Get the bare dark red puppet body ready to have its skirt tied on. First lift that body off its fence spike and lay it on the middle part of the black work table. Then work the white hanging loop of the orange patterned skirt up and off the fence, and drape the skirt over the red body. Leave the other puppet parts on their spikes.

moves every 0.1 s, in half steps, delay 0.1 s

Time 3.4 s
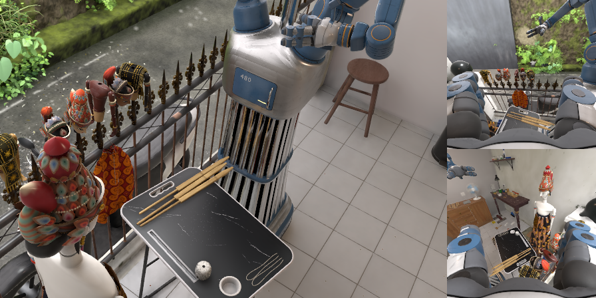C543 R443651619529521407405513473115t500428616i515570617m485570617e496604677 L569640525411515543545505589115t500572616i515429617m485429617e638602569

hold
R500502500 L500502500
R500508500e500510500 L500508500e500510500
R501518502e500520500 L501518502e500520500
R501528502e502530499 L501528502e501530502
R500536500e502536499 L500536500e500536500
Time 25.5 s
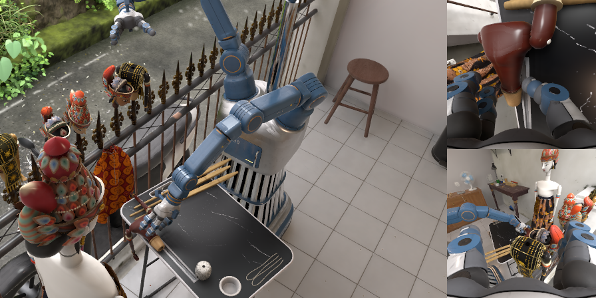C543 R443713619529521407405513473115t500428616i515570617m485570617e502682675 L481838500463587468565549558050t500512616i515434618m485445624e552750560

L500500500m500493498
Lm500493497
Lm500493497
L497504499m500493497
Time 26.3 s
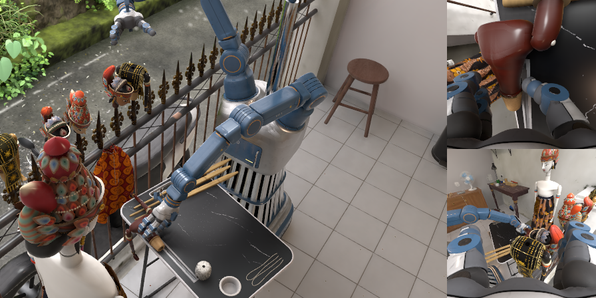C543 R443713619529521407405513473115t500428616i515570617m485570617e502682675 L480841499463587468565549558056t500512616i515434618m485434620e552755560

L492518494m500493497
L494516494m500493496
L494514494m500493496
L497514497t500502501m500493496
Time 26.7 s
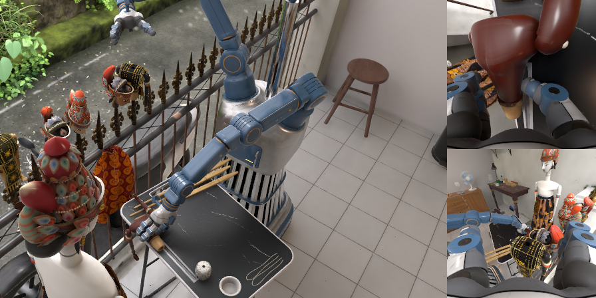C543 R443713619529521407405513473115t500428616i515570617m485570617e502682675 L478844498463587467565549558057t500510615i515434618m485428617e553764560

Lt500505502m500493496
Lt500508504m500495497
Lt500511505m500498498
Lt500514507i500503500m500495497
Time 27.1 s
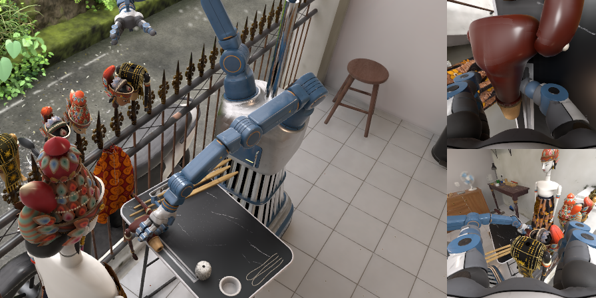C543 R443713620529521407405513473115t500428616i515570617m485570617e502682675 L478844497463587467565550557059t500509614i515434618m485422614e553769561

Lt500516507i500504500m500501500
Lt500518507i500504500m500504502
L503516503501500497500i500505500
Lt500517506i500505500m500505503
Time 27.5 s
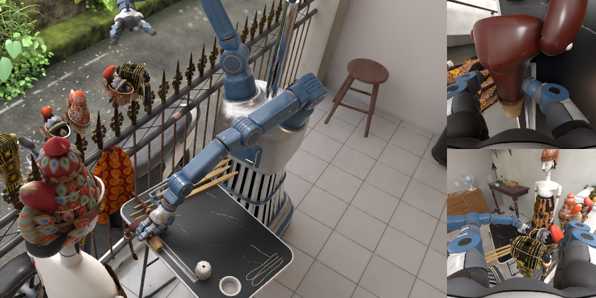C543 R443713620529521407405513473115t500428616i515570617m485570617e502682675 L477844497462586467565550557060t500513616i515438618m485423614e553769561

Lt500515505m500505502
Lt500514505
Lt500512504
Lt500510504m500503501
Lt500509503m500504501
L506518504t500508503
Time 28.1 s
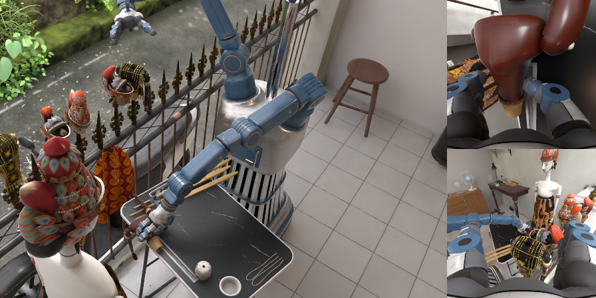C543 R443713620529521407405513473115t500428616i515570617m485570617e502682675 L477843497463587467565550557055t500513616i515442618m485430617e554770561

Lt500507503m500503501
Lt500507503m500504500
Li500502500m500503500
Li500504500m500505501
Lt500508505m500506501
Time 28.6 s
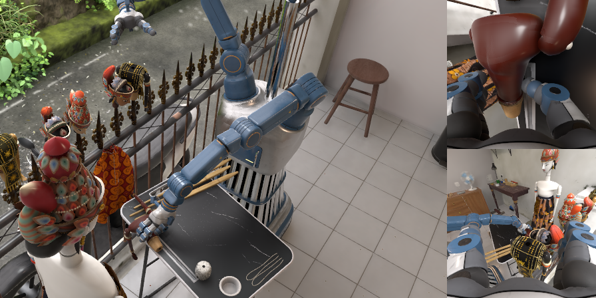C543 R443713620529521407405513473115t500428616i515570617m485570617e502682675 L477844497463587467565550557049t500512615i515443618m485436618e554770561

Lm500506501
Lt500509505m500505500
Lt500510505m500504500
Lt500511504m500504499
Lt500512504m500504500
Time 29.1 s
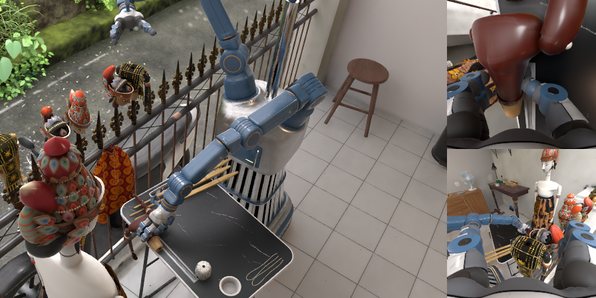C543 R443713620529521407405513473115t500428616i515570617m485570617e502682675 L478844497463587467565550557045t500511616i515446618m485442618e554770561

Lt500512503m500504499
Lt500512502m500503499
hold
hold
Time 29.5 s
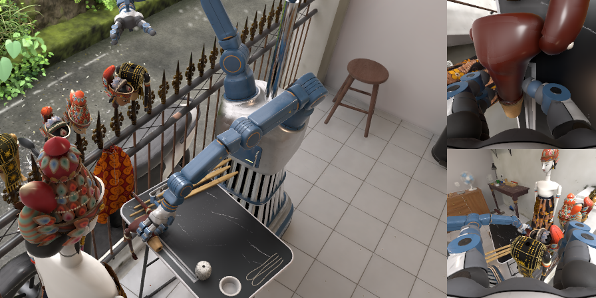C543 R443713620529521407405513473115t500428616i515570617m485570617e502682675 L477844497463587467565550557044t500513615i515446618m485447618e554770561

Lt500510505
Lt500511506i500503500m500503500
Lt500506503i500516500m500514500
Lt500500502i500513501m500511501
Lt500499502i500512501m500510501
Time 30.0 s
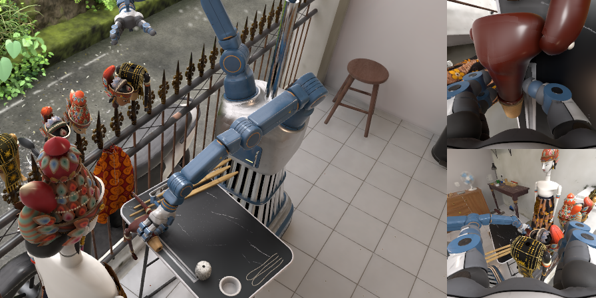C543 R443713620529521407405513473115t500428616i515570617m485570617e502682675 L477844497463587467565550557038t500513615i515452618m485453617e554770561

Lt500496501i500510501m500509502
Lt500495501m500508502
Lt500497501i500511501
Lt500499501m500511501
